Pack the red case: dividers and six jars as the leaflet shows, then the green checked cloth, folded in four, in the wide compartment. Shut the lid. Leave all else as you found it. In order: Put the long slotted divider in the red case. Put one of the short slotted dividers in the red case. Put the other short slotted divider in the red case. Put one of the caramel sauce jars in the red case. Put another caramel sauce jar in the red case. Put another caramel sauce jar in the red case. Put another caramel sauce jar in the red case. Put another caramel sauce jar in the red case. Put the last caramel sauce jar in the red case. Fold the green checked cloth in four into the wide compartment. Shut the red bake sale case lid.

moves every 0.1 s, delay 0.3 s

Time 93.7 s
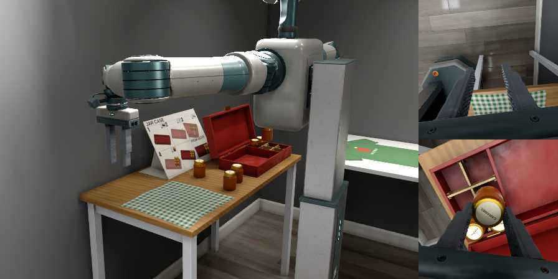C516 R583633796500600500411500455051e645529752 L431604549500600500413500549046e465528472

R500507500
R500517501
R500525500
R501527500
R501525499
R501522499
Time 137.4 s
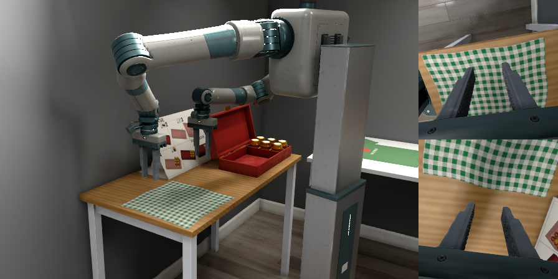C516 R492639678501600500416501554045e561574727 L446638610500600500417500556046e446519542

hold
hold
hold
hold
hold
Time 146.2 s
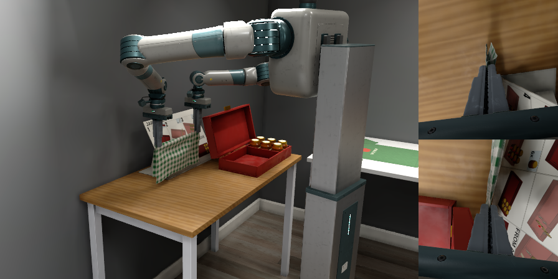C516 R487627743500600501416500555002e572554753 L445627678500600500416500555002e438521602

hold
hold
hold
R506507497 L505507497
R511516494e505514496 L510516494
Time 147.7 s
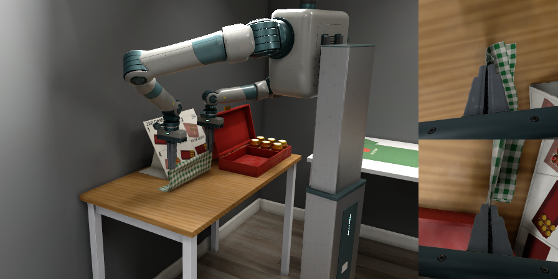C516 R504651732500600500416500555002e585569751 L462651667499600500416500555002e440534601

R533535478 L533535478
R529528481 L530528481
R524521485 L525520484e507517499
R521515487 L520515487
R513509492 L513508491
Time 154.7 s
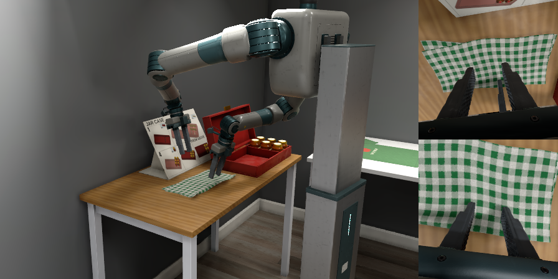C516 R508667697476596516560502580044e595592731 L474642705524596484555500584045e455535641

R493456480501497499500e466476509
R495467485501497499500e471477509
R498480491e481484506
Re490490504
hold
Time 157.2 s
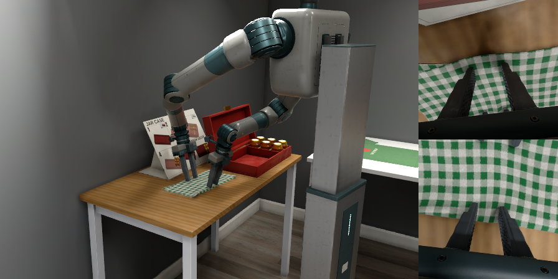C516 R505675683477596518561500579035e585593723 L481674701523596482561500579036e469558646

R499501502500500500490 L499503500500500500490
R499501502500500500492 L499503500500500500490
R499501502500501500492 L499503499500500500492
R499501502 L498503499500500501492
L498503499500500501494
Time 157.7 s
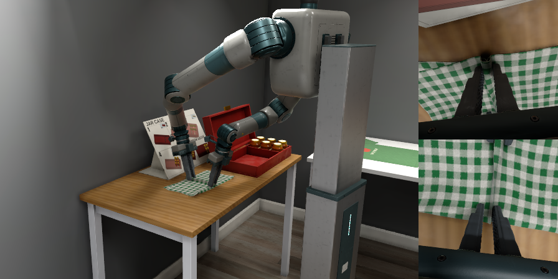C516 R505675683477596517561500579007e585593723 L481674702523596482561500579015e470558647

R499501502 L498503500500500501494
L498503500500500500494
R499501501500500500495
hold
hold
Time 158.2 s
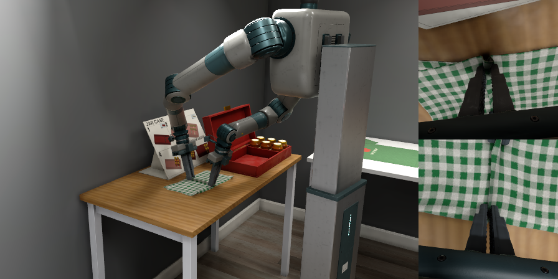C516 R504675684477596517561500579005e585593723 L480674702523596482561500579011e470558647

R500495501 L500497498
R501488501 L500490498
R501477500e494492509 L500478499
R501467499 L500467499
R502460498 L501458499
R502457499 L501456499500500500500
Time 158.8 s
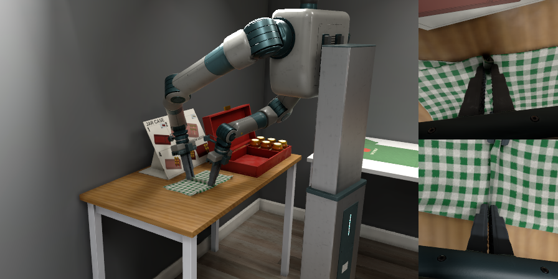C516 R504674684477596517561501579004e585593724 L480674702523596482561500579011e469558647

R502461499 L501460499
R501469500 L501468499e489478498
R501481500 L501480500
hold
hold
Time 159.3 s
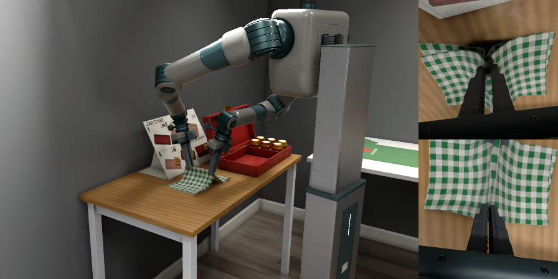C516 R504659684476596517561501579004e583589729 L480659702522596482561500579011e461547643

hold
hold
R505489501501498500500 L503489500500498500500
R509477504500496500500 L506477501500496500500
R514461508500494500500 L510461503501494500500
R518450511500492499500e500472534 L513449504500492500500
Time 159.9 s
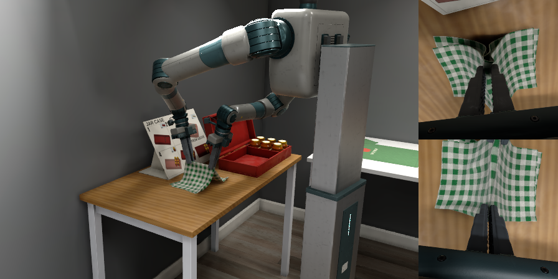C516 R504654684477596517561500579004e582587730 L480654702523596482561500579011e459543643

R522442514500490499500e497460542 L516441505500490500500
R525440517500488499500e500456545 L518438505500488500500
R531443522500483499500e514456548 L522441505500483500500
R537448528500477499500 L526446506500478500500
R542459535500471499500 L531457506500472499500
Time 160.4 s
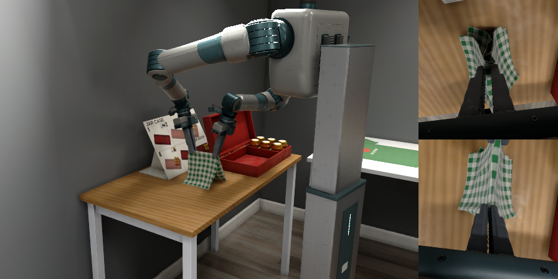C516 R509639687475596516554500584004e583580739 L484639704524596485554500584011e454533641

R544470540500468499500 L534469507500467499500e495480496
R543482543500465499500e572459545 L536481506500465499500e497485498
R541488544500464499500 L537488506500464499500
R539491543500464500500 L539491505500463499500
R537492544500464500500 L541492505500463499500
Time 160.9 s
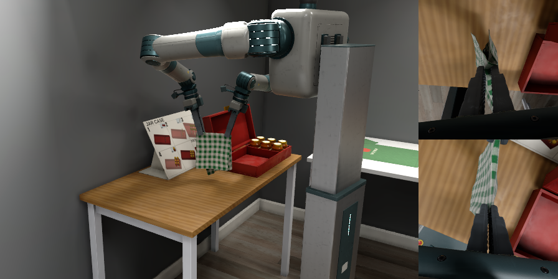C516 R523619700472596507524500597004e595562760 L494619707527596493525500597010e450520638

R538492543500464500500 L546492506500463500500
R540493545500464499500 L552493508500464500500
R545494546500465499500 L560494511500465500500
R550496546499467499500 L567496514500466500500
R555498544500470500500e563466497 L572498517501470500500e535506547
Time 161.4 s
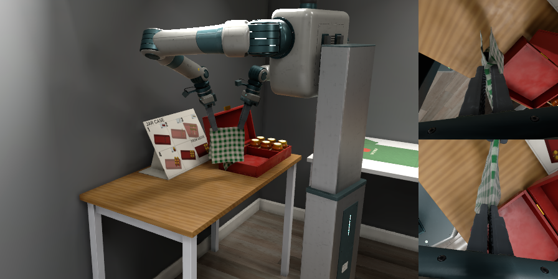C516 R539615718472596492473500596003e626545774 L510615710528596508473500596010e450515639

R558500540500474500500e560470493 L574500518501474500500e542512550
R560501537500479500500 L574501519501479500500e547516550
R560502534500482499500 L574502519500482500500e552520549
R559502532501485499500 L571502519500484500500e553520545
R556503529501486499500 L567503518500486500500e554519541
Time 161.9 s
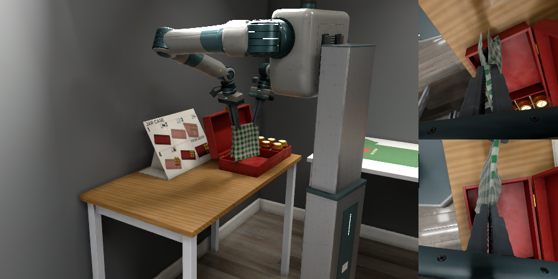C516 R559614737478595480433500575003e653530775 L536614717521596519433500575010e461515656

R547503523501489499500 L556502515501489500500
R535502517501491499500 L542502510501492500500
R521501510 L525501505501495500500
hold
hold
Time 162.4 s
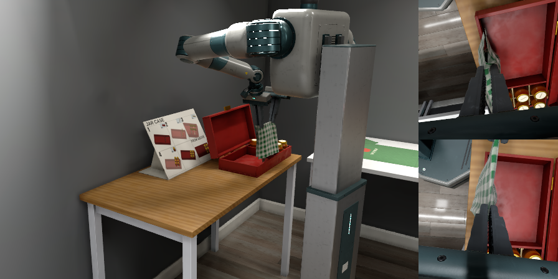C516 R581615749482595476420500559003e674522768 L563615725517596523419500559009e482522674

hold
hold
hold
hold
hold
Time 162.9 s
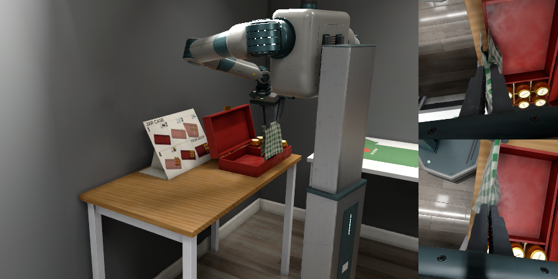C516 R588616753484595475416500554003e678520766 L571616727516596525416500554009e487524677

hold
hold
hold
hold
hold
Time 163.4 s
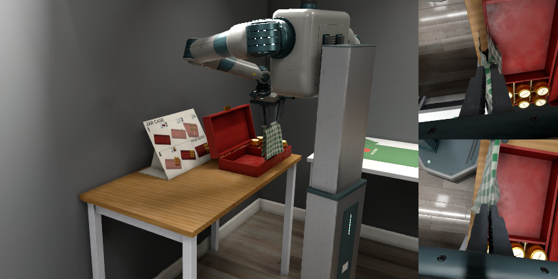C516 R588616753484595475416500554003e678520766 L571616727516596525416500554009e487524677

hold
hold
hold
hold
hold
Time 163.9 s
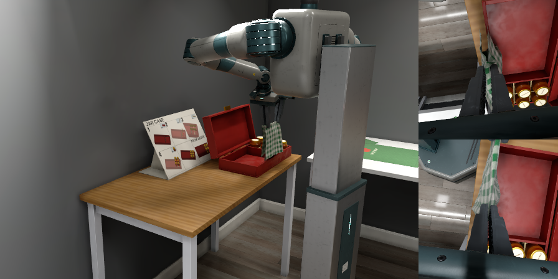C516 R588616753484595475416500554003e678520766 L571616727516596525416500554009e487524677

hold
R507501493 L506502492
R513506489 L513506487
R516515486 L516515484
R513524489 L513524487
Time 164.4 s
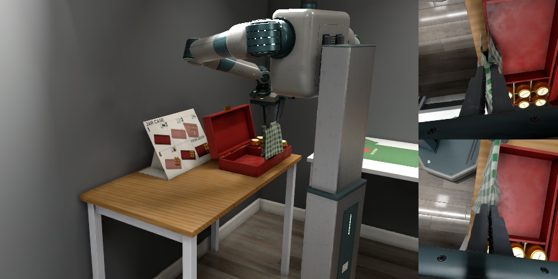C516 R588616753484595475416500554003e678520766 L571616727516596525416500554009e487524677

R502530497 L502531495500500501500e508520500
R489532506501500501500 L489533504500500502500e503519497
R475529515502500502500 L475530513501500502500e497512495
R466526521 L466526519501500503500
R461525524503500502500 L460525522502500503500
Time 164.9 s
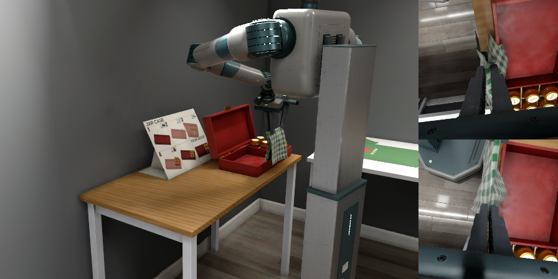C516 R592624750483595475416500554003e680522765 L576624724515596525416499554009e491530678

R460527525503500502500 L459527523502500503500
R461531524503500503500 L460531523502500503500
R462534524503500503500e459523510 L461535522502500503500
R464537523503500503500 L463538521502500503500e502519495
R464539523503500502500 L464540520502500503500e505520496
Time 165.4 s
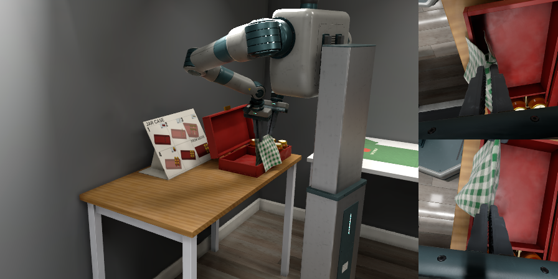C516 R578635759481595477416496554003e667529770 L562635733512596527416495554009e488534675

R465540522503501502500 L465541520502500503500
R466541521503501502500 L465541520502500503500
R466541520504500503500 L466541519502500503500
R468539519 L467539518502500504500e512536490
R472535517503500503500 L471535515502500504500
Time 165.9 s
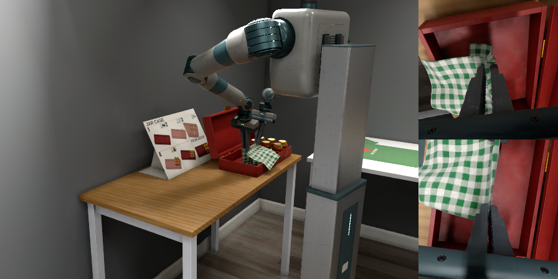C516 R563651768477595479416492554003e651539773 L547651742509595529417492554009e488542672

R477530513503501502500 L476531511502500503500
R482525510503501502500 L481525508
R486520507 L486521506
R491513505 L490514503
hold
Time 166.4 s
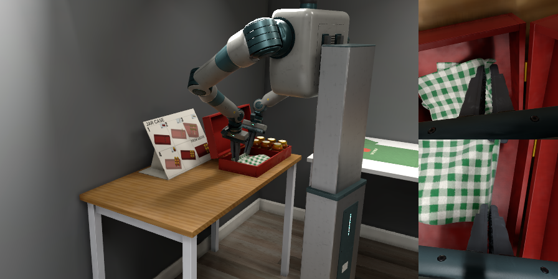C516 R552666776474595481417488554003e637550771 L535666750506595531417487554009e492554669

hold
hold
L499500497500499501500
hold
hold
hold
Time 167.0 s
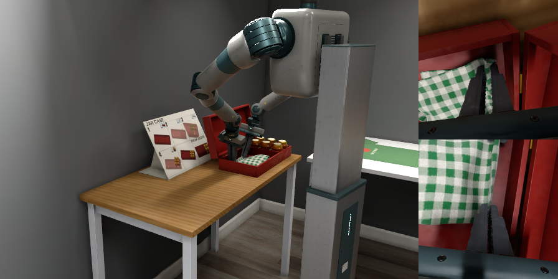C516 R549671778473595482417486554003e632554769 L532670752505595532417486554009e495558669

hold
R500499498500500500518 L499499497500500500515
hold
hold
L501499498
